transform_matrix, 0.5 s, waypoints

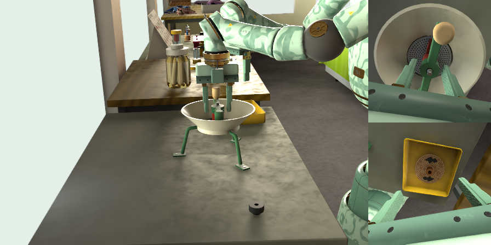R 422 -325 154, 0 0 -100, 42 -91 0, 110. L 530 -22 138, 0 0 -100, -100 10 0, 49. Base. Camera 697 1125 494, -6 -94 -32, -100 8 -5
right matrix: 0.907 0.421 0.000 0.422 0.421 -0.907 0.004 -0.325 0.002 -0.004 -1.000 0.154; gripper: 0.110
left matrix: -0.096 -0.995 0.004 0.530 -0.995 0.096 0.001 -0.022 -0.001 -0.004 -1.000 0.138; gripper: 0.049
base: 0.000 0.000 0.000

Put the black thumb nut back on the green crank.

right matrix: 0.907 0.421 0.001 0.422 0.421 -0.907 0.004 -0.325 0.002 -0.003 -1.000 0.154
left matrix: 0.006 -1.000 0.006 0.527 -1.000 -0.006 0.000 0.008 0.000 -0.006 -1.000 0.198; gripper: 0.043
